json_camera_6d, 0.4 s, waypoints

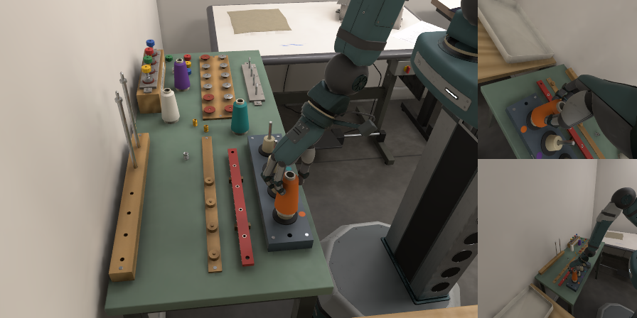R 106 48 764, 5 74 67, -90 33 -29, 31, tips 15 26 126, 23 72 125, 3 73 124. Base. Camera 1513, 0 -74 -67
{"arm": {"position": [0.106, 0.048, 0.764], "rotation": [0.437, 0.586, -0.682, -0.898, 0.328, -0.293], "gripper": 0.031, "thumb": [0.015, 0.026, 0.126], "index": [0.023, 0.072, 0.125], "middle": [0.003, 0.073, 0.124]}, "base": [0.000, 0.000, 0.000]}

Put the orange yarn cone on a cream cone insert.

{"arm": {"position": [0.106, 0.060, 0.774], "rotation": [0.435, 0.589, -0.681, -0.899, 0.325, -0.293], "gripper": 0.016, "thumb": [0.016, 0.036, 0.124], "index": [0.022, 0.067, 0.124], "middle": [0.003, 0.069, 0.123]}, "base": [0.000, 0.000, 0.000]}
